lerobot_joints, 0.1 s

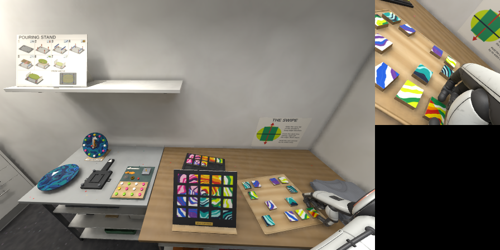R joints 69 46 85 32 61 -126, 411 -539 14, 0 0 -100, 99 15 0, 21, tips 24 37 155, 24 97 157, 9 61 105, -14 57 93, -30 55 84. Torso joints 500. Base. Camera 31 156 792, 87 2 -50, 3 -100 0
{"j1.pos": 69.1, "j2.pos": 45.6, "j3.pos": 84.5, "j4.pos": 31.9, "j5.pos": 61.0, "j6.pos": -126.0, "grip.pos": 16, "thumb_x.pos": 23.8, "thumb_y.pos": 36.9, "thumb_z.pos": 155.4, "index_x.pos": 23.6, "index_y.pos": 97.5, "index_z.pos": 157.2, "middle_x.pos": 9.2, "middle_y.pos": 61.4, "middle_z.pos": 105.4, "ring_x.pos": -14.0, "ring_y.pos": 57.4, "ring_z.pos": 93.2, "little_x.pos": -30.1, "little_y.pos": 55.5, "little_z.pos": 84.3, "t1.pos": 500.4, "forward.pos": 0.0, "left.pos": 0.0, "turn_left.pos": 0.0}

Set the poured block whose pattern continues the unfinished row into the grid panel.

{"j1.pos": 69.0, "j2.pos": 45.7, "j3.pos": 84.5, "j4.pos": 32.0, "j5.pos": 61.0, "j6.pos": -126.0, "grip.pos": 5, "thumb_x.pos": 23.8, "thumb_y.pos": 41.9, "thumb_z.pos": 152.4, "index_x.pos": 24.6, "index_y.pos": 90.5, "index_z.pos": 154.2, "middle_x.pos": 9.2, "middle_y.pos": 61.4, "middle_z.pos": 101.4, "ring_x.pos": -14.0, "ring_y.pos": 57.4, "ring_z.pos": 89.2, "little_x.pos": -30.1, "little_y.pos": 55.5, "little_z.pos": 80.3, "t1.pos": 500.3, "forward.pos": 0.1, "left.pos": -0.2, "turn_left.pos": 0.0}
